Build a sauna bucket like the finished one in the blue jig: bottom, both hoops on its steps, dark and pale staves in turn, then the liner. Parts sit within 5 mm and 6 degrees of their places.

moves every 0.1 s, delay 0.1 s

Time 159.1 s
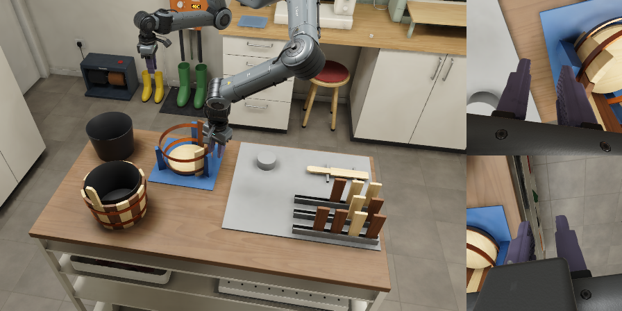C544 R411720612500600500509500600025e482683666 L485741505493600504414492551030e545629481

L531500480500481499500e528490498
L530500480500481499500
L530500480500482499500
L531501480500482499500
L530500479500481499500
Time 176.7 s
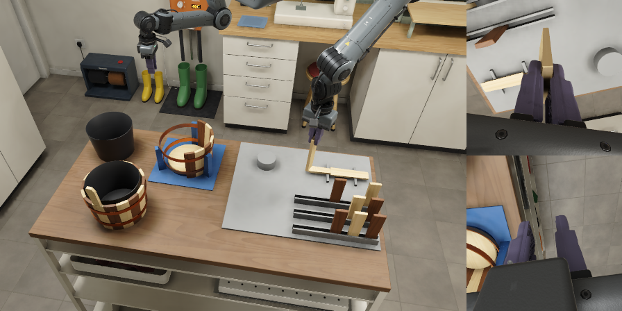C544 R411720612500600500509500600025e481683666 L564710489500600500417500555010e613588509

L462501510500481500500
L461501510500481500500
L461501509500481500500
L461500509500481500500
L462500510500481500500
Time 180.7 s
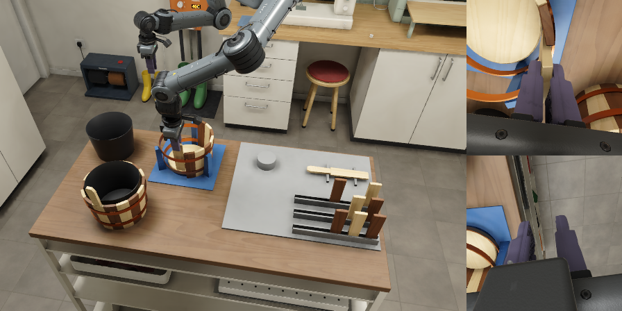C544 R411720612500600500509500600025e481683666 L447743513502600509482509402010e506632494

L500515500
L501515500
L500514501
L500512501
hold
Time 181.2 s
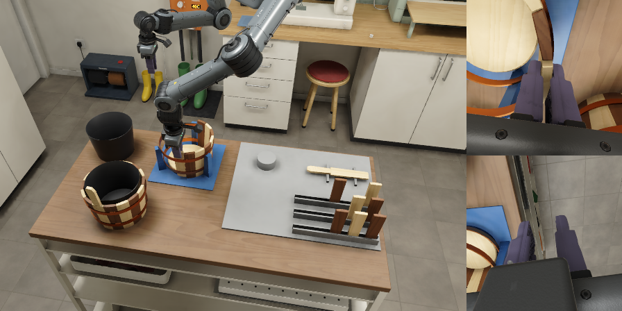C544 R411720612500600500509500600025e481683666 L447752513502600509482510402010e504638498

L500502500
hold
L500500500
L500500500500500500520
hold
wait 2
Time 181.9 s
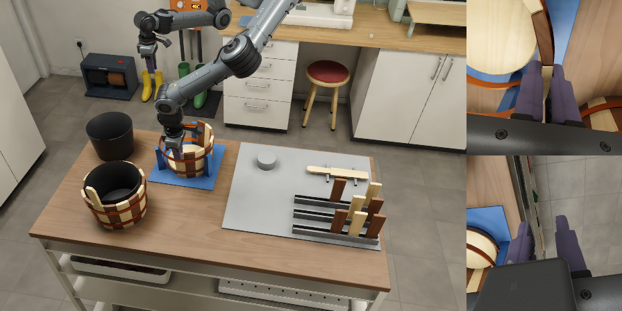C544 R411720612500600500509500600025e482683666 L447753513502600509482510402010e504639499

hold
hold
L500499500
L500490499
L502480498
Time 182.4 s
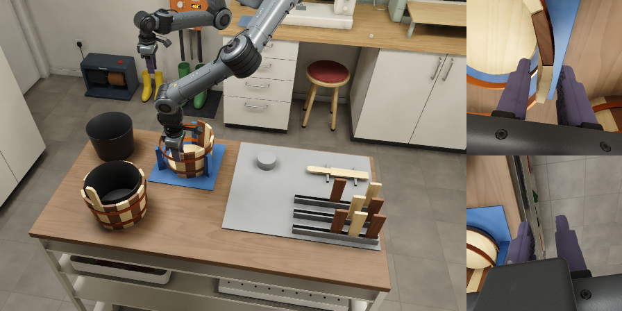C544 R411720612500600500509500600025e482683666 L447753513502600509482510402030e504638499

L513474493499500500500e517481480
L527474491
L540483489
L548493488499499500500
L552499489
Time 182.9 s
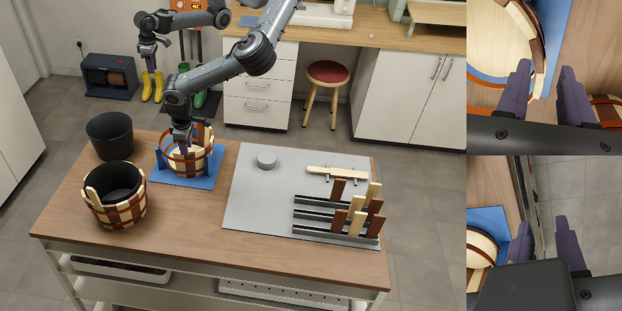C544 R411720612500600500509500600025e482683666 L458741510502600508482508402030e516631488

L552500489e545491484
L552500488499500500500e545490487
L552500487e546489490
L552501489
L552500488500500500500
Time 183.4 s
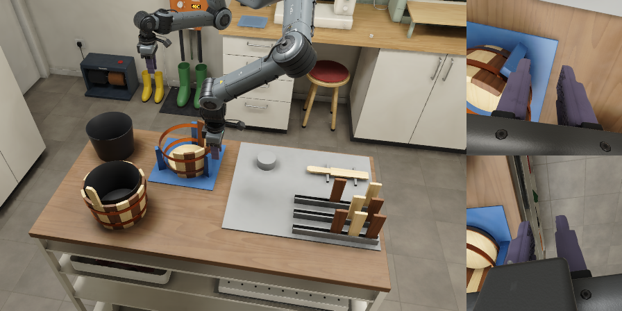C544 R411720612500600500509500600025e482683666 L487741504501600506483506402030e541626480

L552500488499500500500
L552501488
L552501489499500500500
L552500488
L551500488499499500500
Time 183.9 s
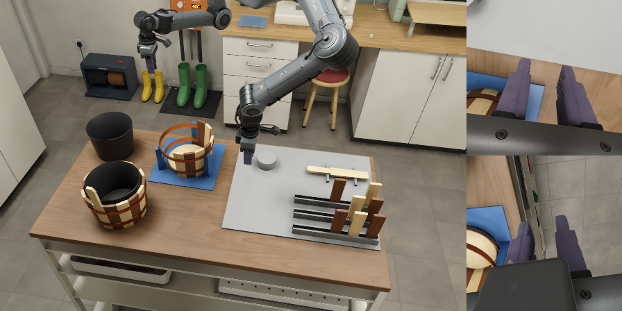C544 R411720612500600500509500600025e482683666 L516741497501600505483505402030e568620481

L552500488
L552500489499500500500
L552500488
L551500488499500501500
L552500488
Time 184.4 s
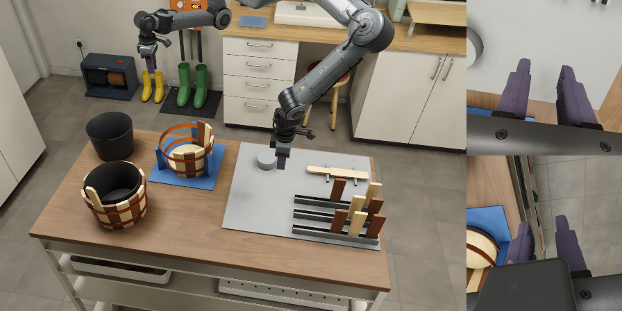C544 R411720612500600500509500600025e482683666 L544741491501600503483503401030e590612489

L552500488499500500500
L551500488
L552500488499499500500
L552501488
L551504489499500500500
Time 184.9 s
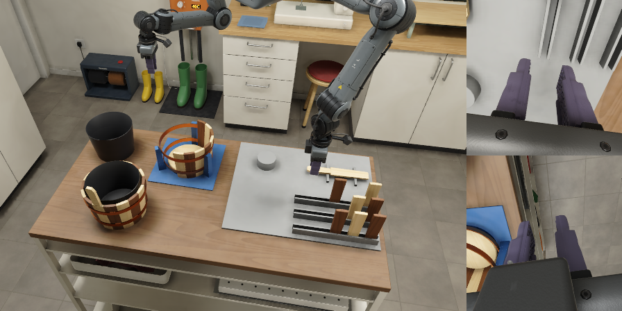C544 R411720612500600500509500600025e482683666 L573741485500600502484502401030e603603497

L548508489
L533516492499500500500
L516524496
L504524499
L501518500
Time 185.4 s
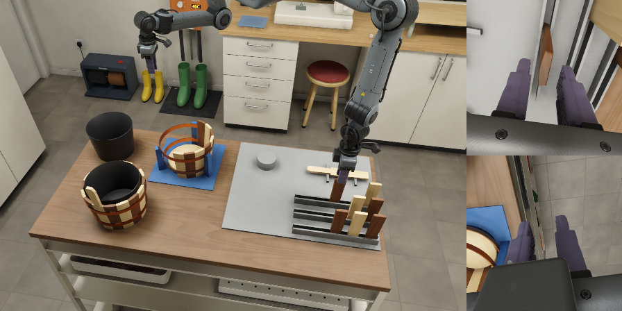C544 R411720612500600500509500600025e482683666 L594748481500600500484500401030e603605497

L500510500
hold
hold
hold
L500500500500500500479
hold
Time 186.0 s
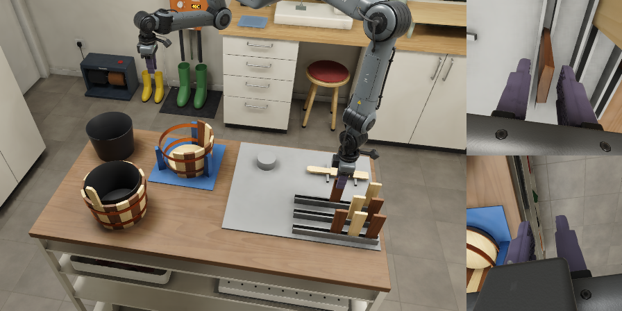C544 R411720612500600500509500600025e482683666 L594753481500600500484500401030e599609495

hold
hold
hold
L500500500500500500497
L500494501
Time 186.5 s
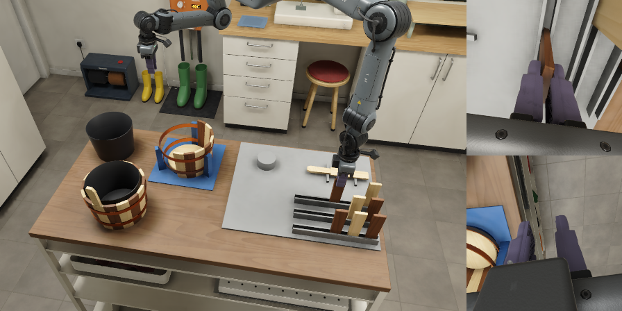C544 R411720612500600500509500600025e482683666 L594753480500600500484500401010e599609495

L500484501
L499472500500502500500
L497462500500505500500
L492461501500509500500
L485470504500515500500
